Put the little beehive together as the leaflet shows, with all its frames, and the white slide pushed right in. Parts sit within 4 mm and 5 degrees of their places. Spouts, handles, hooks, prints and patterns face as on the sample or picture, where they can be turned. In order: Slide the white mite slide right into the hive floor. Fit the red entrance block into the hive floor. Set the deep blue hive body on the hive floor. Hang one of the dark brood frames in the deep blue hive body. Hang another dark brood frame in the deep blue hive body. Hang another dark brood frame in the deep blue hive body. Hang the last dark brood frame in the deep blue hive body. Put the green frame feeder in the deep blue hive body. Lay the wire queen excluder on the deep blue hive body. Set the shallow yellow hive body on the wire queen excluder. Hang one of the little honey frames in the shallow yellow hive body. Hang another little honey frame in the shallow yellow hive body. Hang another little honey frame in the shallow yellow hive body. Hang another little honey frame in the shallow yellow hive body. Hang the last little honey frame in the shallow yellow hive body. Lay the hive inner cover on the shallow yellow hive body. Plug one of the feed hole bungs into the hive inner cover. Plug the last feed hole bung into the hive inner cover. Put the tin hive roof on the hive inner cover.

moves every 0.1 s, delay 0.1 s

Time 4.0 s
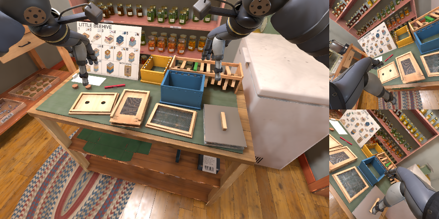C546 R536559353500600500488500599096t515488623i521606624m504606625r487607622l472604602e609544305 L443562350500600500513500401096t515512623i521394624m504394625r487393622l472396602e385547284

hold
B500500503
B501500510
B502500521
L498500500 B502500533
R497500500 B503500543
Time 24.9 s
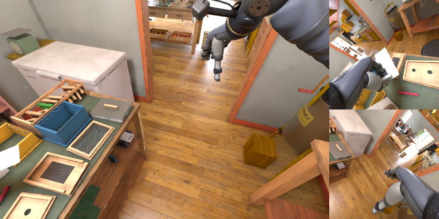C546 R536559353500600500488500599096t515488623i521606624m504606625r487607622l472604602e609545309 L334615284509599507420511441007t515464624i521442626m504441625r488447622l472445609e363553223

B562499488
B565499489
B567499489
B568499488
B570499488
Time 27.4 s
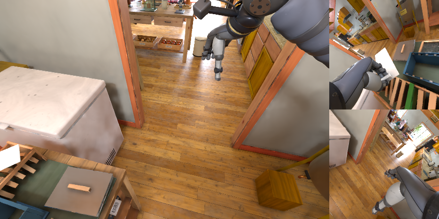C546 R536559353500600500488500599096t515488623i521606624m504606625r487607622l472604602e608544306 L334615284509599506420510441007t515464624i521442626m504441625r488447622l472445609e363553216

L500500498 B500500538
L499500499 B500500543
B500500548
B500500552
B500500556
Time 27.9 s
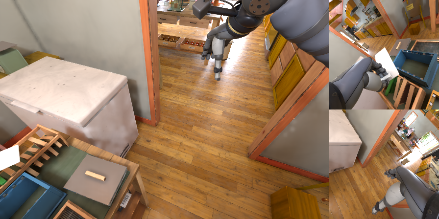C546 R536559353500600500488500599096t515488623i521606624m504606625r487607622l472604602e608544305 L334615283509599506420511441007t515464624i521442626m504441625r488447622l472445609e363553217

B500500560
L500500499 B500500564
R499500500 L500500499 B500500567
Lt499492497 B500500570
B500500573
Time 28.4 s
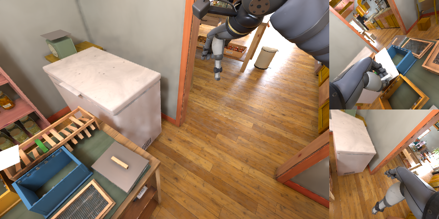C546 R535559353500600500488500599096t515488623i521606624m504606625r487607622l472604602e606544308 L334615283509599506420511441007t515464624i521442626m504441625r488447622l472445609e363553214

B500500575
L500499499 B500500578
B500500580
B500500582
B500500583
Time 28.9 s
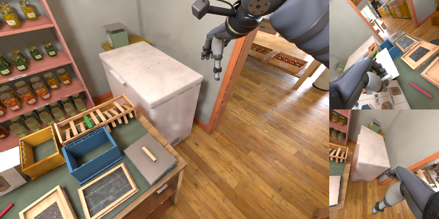C546 R535559353500600500488500599096t515488623i521606624m504606625r487607622l472604602e605544308 L334615283509599506420511441007t514464624i521442625m504441625r488447622l472445609e363553213

B500500584
B500500585
B500500586
B500500586
Lt501493498 B500500586
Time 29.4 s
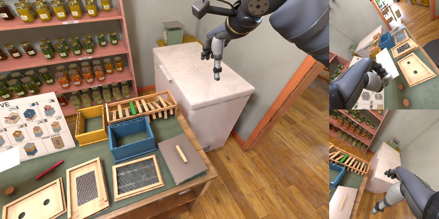C546 R535559353500600500488500599096t515488623i521606624m504606625r487607622l472604602e605544308 L334615283509599506420511441007t514464624i521442625m504441625r488447622l472445609e363553213

B500500585
B500500584
B500500583
B500500581
B500500579
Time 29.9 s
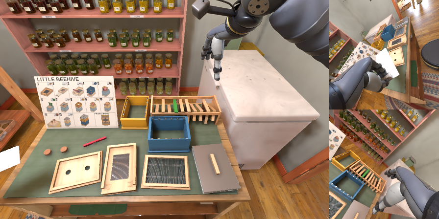C546 R535559353500600500488500599096t515488623i521606624m504606625r487607622l472604602e606544308 L334615283509599506420511441007t514464624i521442625m504441625r488447622l472445609e363553213

B500500577
B500500575
B500500572
B500500569
B500500565
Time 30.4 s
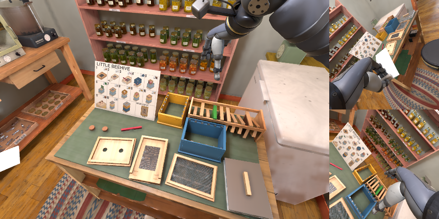C546 R535559353500600500488500599096t515488623i521606624m504606625r487607622l472604602e608544305 L334615283509599506420511441007t514464624i521442625m504441625r488447622l472445609e363553217

B500500562
B499500558
R501500499 L501500500 B499500554
B500500550
L501499500 B501500546
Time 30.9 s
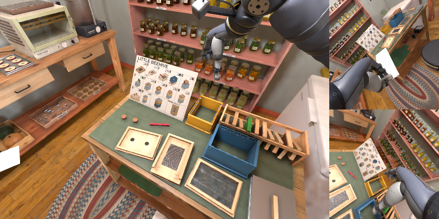C546 R535559353500600500488500599096t515488623i521606624m504606625r487607622l472604602e608544305 L334615283509599506420511441007t514464624i521442625m504441625r488447622l472445609e363553217

B500500541
B500500536
R502500500 B500500531
L501500500 B500500526
B500500521
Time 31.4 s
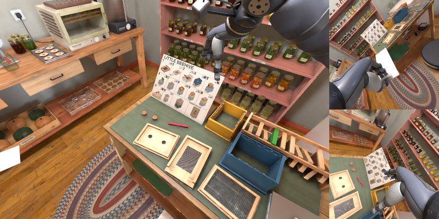C546 R536559353500600500488500599096t515488623i521606624m504606625r487607622l472604602e608544306 L334615283509599506420511441007t514464624i521442625m504441625r488447622l472445609e363553216

B500500517
R501500500 L501499502 B500500511
B500500506
hold
hold
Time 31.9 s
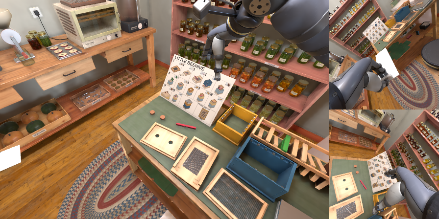C546 R536559353500600500488500599096t515488623i521606624m504606625r487607622l472604602e609544305 L334615284509599506420511441007t514464624i521442625m504441625r488447622l472445609e363553218

R501500500
hold
hold
L509502509
L519505519500499500500
